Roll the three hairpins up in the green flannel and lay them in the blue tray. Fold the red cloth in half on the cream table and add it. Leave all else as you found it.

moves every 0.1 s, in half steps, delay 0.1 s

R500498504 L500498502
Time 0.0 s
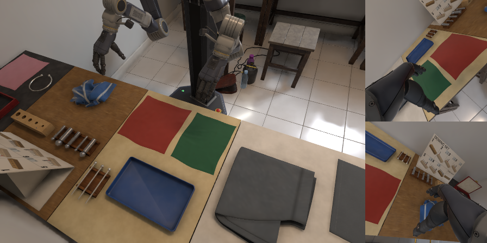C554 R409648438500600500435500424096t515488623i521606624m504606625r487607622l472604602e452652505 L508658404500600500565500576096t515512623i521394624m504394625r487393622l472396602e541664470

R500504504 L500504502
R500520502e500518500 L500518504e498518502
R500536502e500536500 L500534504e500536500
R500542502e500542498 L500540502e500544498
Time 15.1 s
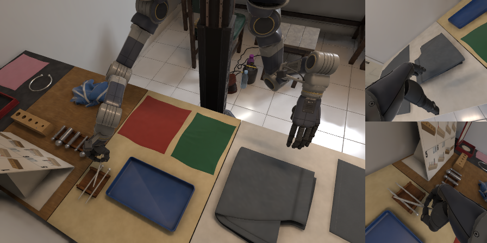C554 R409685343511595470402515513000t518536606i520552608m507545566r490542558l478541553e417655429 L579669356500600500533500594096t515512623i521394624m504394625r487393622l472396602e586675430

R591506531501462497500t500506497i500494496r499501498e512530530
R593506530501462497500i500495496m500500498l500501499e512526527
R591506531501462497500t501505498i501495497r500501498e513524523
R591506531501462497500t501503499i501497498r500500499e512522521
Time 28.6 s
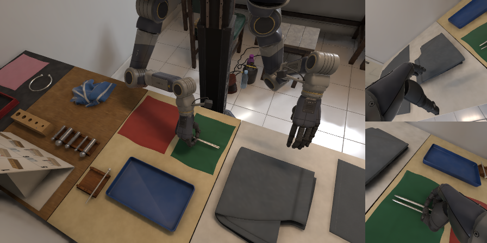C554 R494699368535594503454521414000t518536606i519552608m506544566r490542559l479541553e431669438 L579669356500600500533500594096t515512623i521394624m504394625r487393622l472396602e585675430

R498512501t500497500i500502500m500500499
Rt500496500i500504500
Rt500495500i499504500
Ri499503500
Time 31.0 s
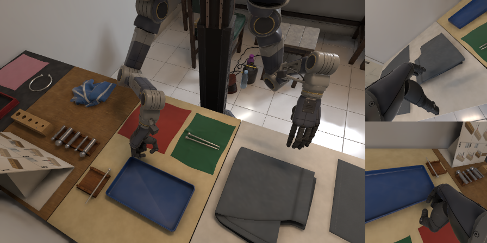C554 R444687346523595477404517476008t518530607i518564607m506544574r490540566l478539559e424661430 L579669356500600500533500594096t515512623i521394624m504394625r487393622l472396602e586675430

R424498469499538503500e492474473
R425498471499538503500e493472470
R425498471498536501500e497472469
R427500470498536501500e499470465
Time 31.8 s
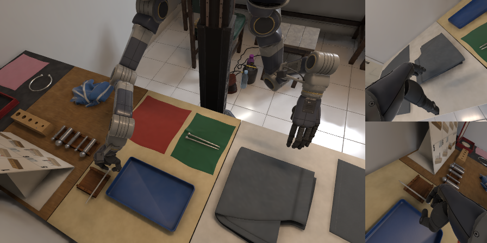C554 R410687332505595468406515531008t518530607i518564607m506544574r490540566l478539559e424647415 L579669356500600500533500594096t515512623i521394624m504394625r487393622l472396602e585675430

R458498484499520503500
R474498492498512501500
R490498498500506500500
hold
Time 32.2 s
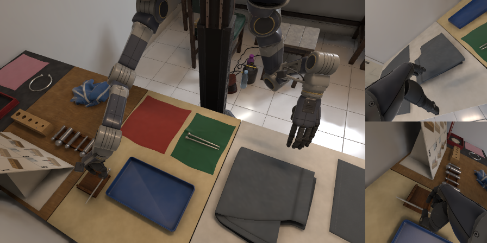C554 R402687328500595468411515543008t518530607i518564607m506544574r490540566l478539559e425642411 L579669356500600500533500594096t515512623i521394624m504394625r487393622l472396602e585675430

hold
R499512503
R499526503
R501536502
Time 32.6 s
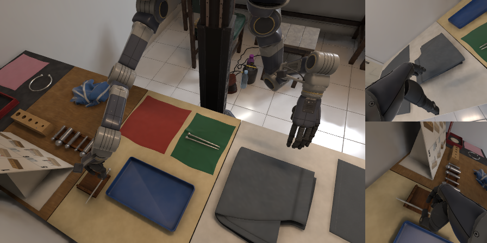C554 R402689328500595468411514544008t518530607i518564607m506544574r490540566l478539559e426643411 L579669356500600500533500594096t515512623i521394624m504394625r487393622l472396602e585675430

R501540502t500504500i500496500
R501536502t500505500
R499528503i501495500
R499516503i501495500
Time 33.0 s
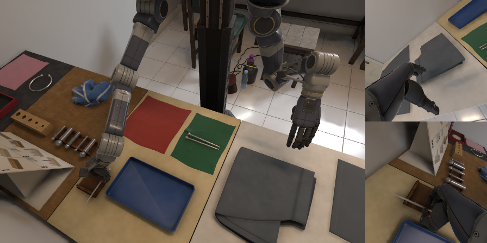C554 R402697328500595468411514544003t518534607i518560608m506544574r490540566l478539559e428645411 L579669356500600500533500594096t515512623i521394624m504394625r487393622l472396602e585675430

Rt500500499i501495500
Rt500496500i500495500
Ri500495500
Rt500501500i500499500
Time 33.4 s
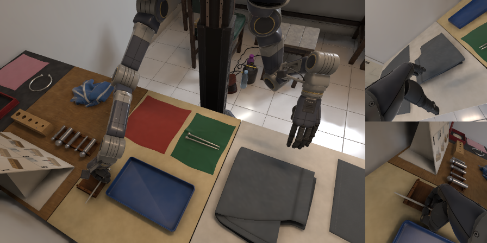C554 R402698328499595468411514544001t517533606i519554608m506543574r490540566l478539559e428645411 L579669356500600500533500594096t515512623i521394624m504394625r487393622l472396602e585675430

Rt500505498i500498498m500500499r500500499l501500499
Rt501508497i501496497m500500497r500500497l501501497
Rt501507497i501495497
R499498503i501496498m500500497r500500497l501500497
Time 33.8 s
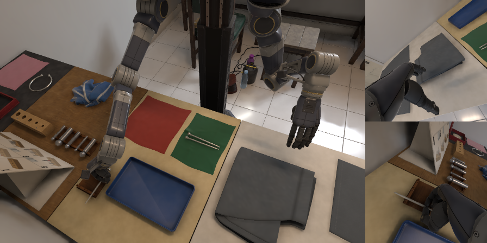C554 R402699328499595468411514544000t518536605i519552607m507543572r490540564l479540557e428645411 L579669356500600500533500594096t515512623i521394624m504394625r487393622l472396602e585675430

R499492503t500504499m500500497r500500497l500500498
R499482503t500503499i500497499m500500497l500500498
R499472503t500501500i500499500m500500497r500500497l500501498
R501464502m500500497r500501498
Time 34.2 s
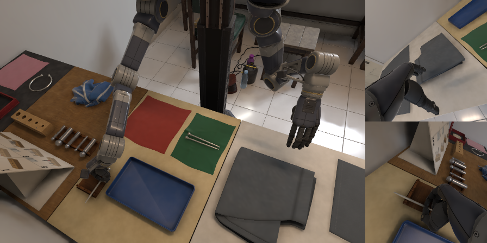C554 R402696328500595468411514544000t518537606i519552607m507544568r490540561l479540554e427644411 L579669356500600500533500594096t515512623i521394624m504394625r487393622l472396602e586675430

R506446504500496500500t500502500i500497499
R515436509500492500500t500503499m500501500r500502500e480492505
R537456518500482500500e479510521
R559484528499470498500i501496498m500500501
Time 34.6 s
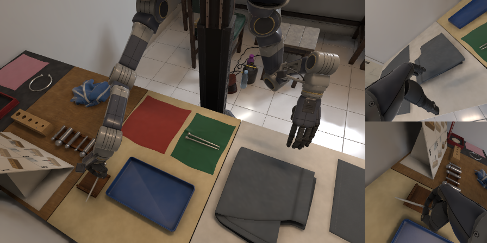C554 R404685329501595468409514540000t518536606i519552608m507544566r490541559l479541553e424645413 L579669356500600500533500594096t515512623i521394624m504394625r487393622l472396602e586675430

R570500532501466497500t500504498i501496497
R570506532501464497500t500505498i501495497m500500499r500500499
R571506529501464497500m500501498r500501498l500501499
R569506530501466497500t501503499i501496498
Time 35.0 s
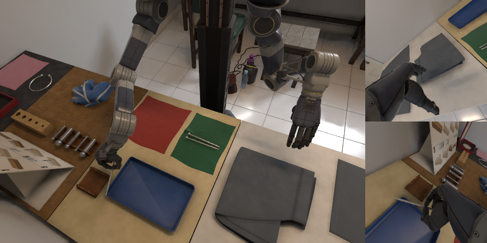C554 R420685335511595470402516515000t517536606i519552608m507544566r490542559l479541553e423653421 L579669356500600500533500594096t515512623i521394624m504394625r487393622l472396602e586675430

R569506530499466498500i501497498
R570506532499464498500m500499501r500499501l500499501e500522529
R571506531501464497500e500518524
R569506530501466497500e503518521
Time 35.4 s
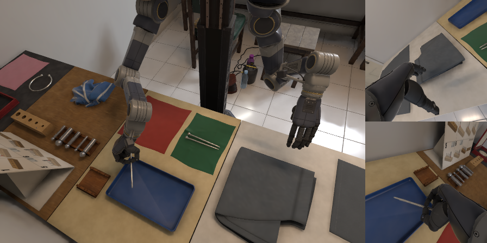C554 R436687342519595474402517488000t518536607i520552608m507544565r490542558l478541553e423659428 L579669356500600500533500594096t515512623i521394624m504394625r487393622l472396602e586675430

R571506529501466497500
R569506530501466497500
R569506530499464498500
R569506530499464498500
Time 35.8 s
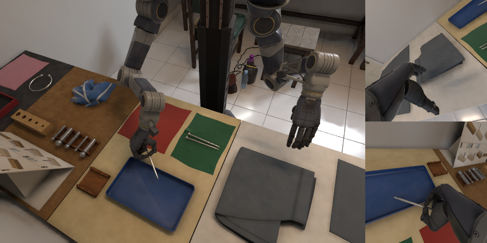C554 R452688348527594481409518463000t518536607i520552608m507544566r490542559l478540553e425663432 L579669356500600500533500594096t515512623i521394624m504394625r487393622l472396602e586675430

R571504529501466497500e504508509
R571504529501466497500e504504505
R571506529501464497500e507506506
R571506529501464497500e509506505
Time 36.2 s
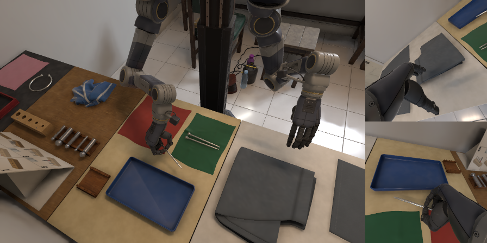C554 R468690355532594489422519440000t518536607i520552608m507544566r490542559l478540553e427665434 L579669356500600500533500594096t515512623i521394624m504394625r487393622l472396602e586675430

R571506529499466498500e508504503
R569506530499466498500e508504498
R565506527501468497500e507504497
R557504524501472497500e508500494
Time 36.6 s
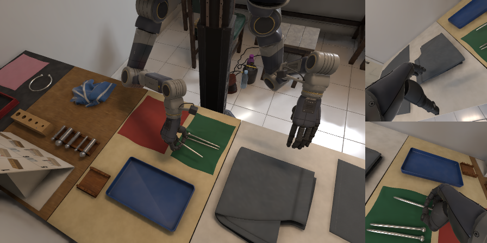C554 R484691361535594498441520422000t518536607i520552608m507544566r490542559l478540553e428666434 L579669356500600500533500594096t515512623i521394624m504394625r487393622l472396602e586675430

R544502519499478498500
R528500513499486498500
R515500509500492500500
hold
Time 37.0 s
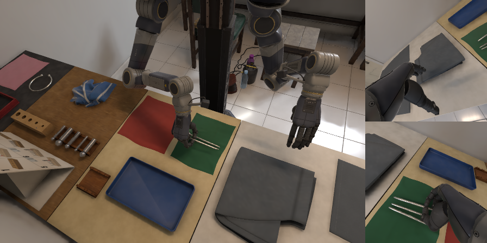C554 R493692365536593503453521414000t518536607i520552608m507544566r490542559l478540553e430666433 L579669356500600500533500594096t515512623i521394624m504394625r487393622l472396602e586675430

hold
hold
R498508501
R498520501
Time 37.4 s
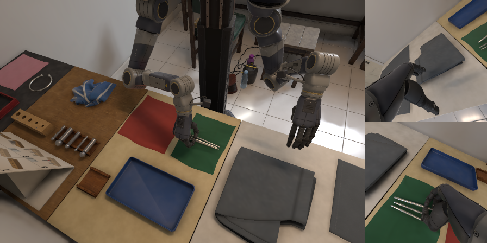C554 R493693365535593504454521414000t518536607i520552608m507544566r490542559l478540553e430666434 L579669356500600500533500594096t515512623i521394624m504394625r487393622l472396602e586675430

R497528503
R499530503t500502499m500500501
R499526503t500501500i500499500
R499522503t500499500i500501500m500500499
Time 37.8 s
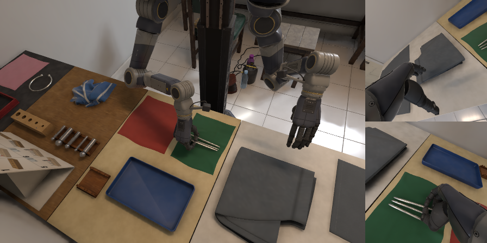C554 R493699365535593504454521414000t518536607i519552608m507544567r490542559l478540553e431668437 L579669356500600500533500594096t515512623i521394624m504394625r487393622l472396602e586675430

R499512503t500498500i500502500m500500499
Rt500496500i500504500
Rt500496500i499507500m500500503r500500502l500500502
hold
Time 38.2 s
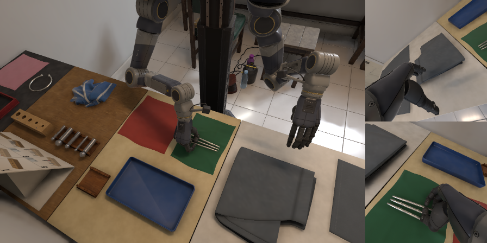C554 R493701365535593504454521414002t518533606i519557608m507544566r490542559l478540554e431669438 L579669356500600500533500594096t515512623i521394624m504394625r487393622l472396602e586675430

hold
R498494501t500501500m500500503r500500502l501499502
R498486501m500500504l501499503
R501478502m500500504r500500502l501499503e493490485
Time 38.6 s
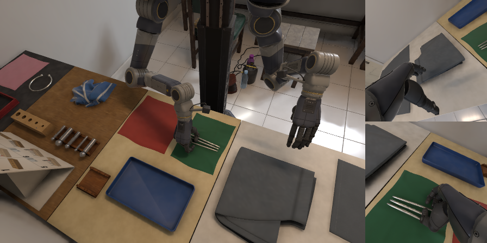C554 R492700365535593504454521414004t518533607i519560608m507544571r490542562l479539557e431668437 L579669356500600500533500594096t515512623i521394624m504394625r487393622l472396602e586675430

R501470502t500501500r500500502l500500502
R499458503m499500502l500500502
R499440503r499500502
R499430503
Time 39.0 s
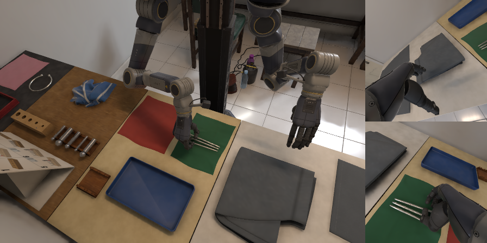C554 R493690365535593503453521414003t518533607i519560608m506544574r490542564l479539559e430665433 L579669356500600500533500594096t515512623i521394624m504394625r487393622l472396602e585675430

R498428501r500499501e494472459
R498438501e494472463
R499454503r500499501e498480472
R499474503
